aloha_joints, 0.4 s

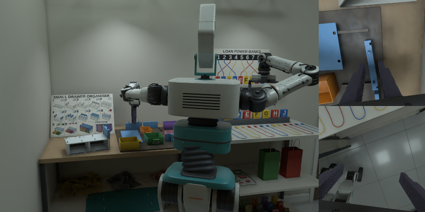R joints 128 57 -104 101 -67 104 -136, 420 -300 1138, 0 0 -100, 0 -100 0, 128. L joints 79 51 -68 41 -104 93 111, 546 550 929, 0 0 -100, 84 54 0, 30. Torso joints 384. Base. Camera -1282 -139 1416, 95 26 -19, 26 -96 1
[1.377, 0.891, -1.190, 0.717, -1.820, 1.628, 1.931, 0.23, 2.229, 0.990, -1.816, 1.762, -1.161, 1.807, -2.365, 1.00, 0.384, 0.000, 0.000, 0.000]

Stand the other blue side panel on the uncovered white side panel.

[1.332, 0.884, -1.190, 0.705, -1.812, 1.580, 1.927, 0.23, 2.229, 0.991, -1.816, 1.762, -1.161, 1.807, -2.365, 1.00, 0.384, 0.000, 0.000, 0.000]
